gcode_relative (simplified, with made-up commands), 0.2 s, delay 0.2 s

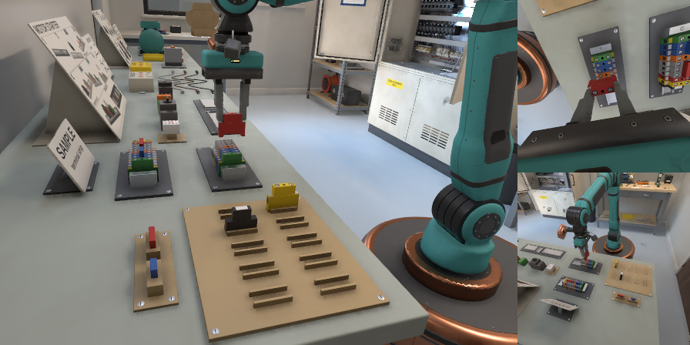R 704 -160 115, 0 1 -100, 99 -16 0, 37. Camera 973 490 312, -42 -80 -42, -90 44 5

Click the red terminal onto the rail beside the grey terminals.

G91 G1 X-0.3 Y-5.5 Z-4.6 A0.0 B0.0 C0.0 S27.3
